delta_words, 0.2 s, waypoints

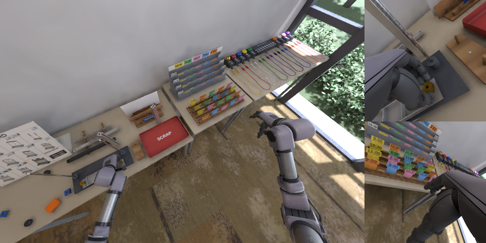R 400 599 277, 0 100 0, 0 0 100, 96, tips 15 -12 123, 26 105 124, 5 106 125, -16 106 122, -40 102 103. L -409 837 122, 1 100 0, 50 -1 -87, 25, tips 15 -27 124, 22 -67 125, 5 -66 125, -12 -41 57, -27 -38 52. Base. Head 0 63. Camera 885, 0 89 45, 100 0 0

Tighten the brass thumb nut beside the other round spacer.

R right 0t500500500 L away 1 ccw 28 open 2t500500500i500500499m500498500r500500500l500500501 B500500500
